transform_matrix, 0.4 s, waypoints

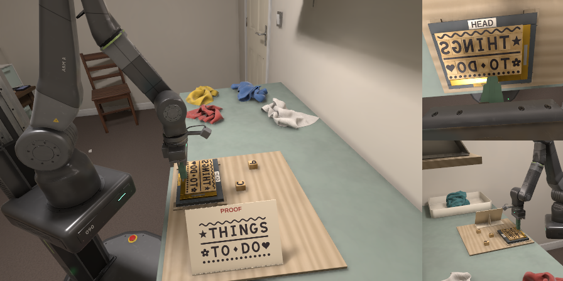R 347 163 59, 1 -1 -100, 46 -89 1, 0. Base. Camera 681 -294 519, -38 76 -53, 92 39 -9
matrix: 0.889 0.458 0.007 0.347 0.458 -0.889 -0.005 0.163 0.004 0.008 -1.000 0.059; gripper: 0.000
base: 0.000 0.000 0.000

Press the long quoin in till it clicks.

matrix: 0.889 0.458 0.003 0.331 0.458 -0.889 -0.001 0.174 0.002 0.003 -1.000 0.042
base: 0.000 -0.001 0.000
